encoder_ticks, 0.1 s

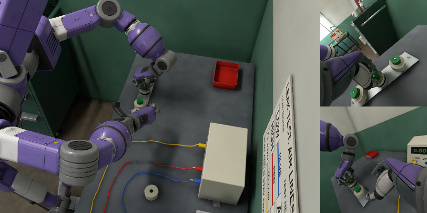R joints 127 21 -129 108 164 17 -1, 468 124 935, -24 73 -64, 95 31 0, 57, tips 15 11 124, 24 83 126, 6 83 125, -10 40 67. L joints -56 140 51 75 -66 94 11, 456 322 857, 0 0 -100, 96 -27 0, 21, tips 15 -28 124, 24 -64 125, 6 -64 125, -10 -42 56. Torso joints 423. Base. Camera 590 -684 1937, -4 64 -77, 100 7 0
3494,2292,576,3277,3919,2246,2033,57,15,11,124,24,83,126,6,83,125,-10,40,67,1407,3641,2624,2904,1297,3120,2175,21,15,-28,124,24,-64,125,6,-64,125,-10,-42,56,423,0,0,2048

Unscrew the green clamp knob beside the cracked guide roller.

3495,2292,576,3278,3919,2246,2033,58,15,10,124,24,83,126,6,84,125,-10,40,67,1384,3608,2645,2824,1437,3100,2356,6,18,-55,114,22,-51,121,5,-51,120,-10,-42,57,422,0,0,2048
